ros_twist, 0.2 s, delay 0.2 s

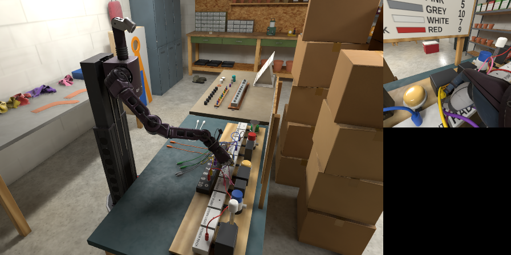R 693 -286 77, 51 33 -80, 50 -86 -4, 3, tips 11 28 105, 14 49 106, 6 38 53, -8 36 47, -18 35 43. Base. Camera 659 -1262 838, -15 85 -50, 99 16 -2

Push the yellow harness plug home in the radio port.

twist: {linear: {x: -0.008, y: -0.037, z: 0.011}, angular: {x: 0.00, y: 0.00, z: 0.00}}
gripper: {position: 0.000}
thumb: {thumb_x: 0.000, thumb_y: 0.000, thumb_z: 0.000}
index: {index_x: 0.000, index_y: 0.000, index_z: 0.000}
middle: {middle_x: 0.000, middle_y: 0.000, middle_z: 0.000}
ring: {ring_x: 0.000, ring_y: 0.000, ring_z: 0.000}
little: {little_x: 0.000, little_y: 0.000, little_z: 0.000}
cmd_vel: {linear: {x: 0.000, y: 0.000}, angular: {z: 0.00}}
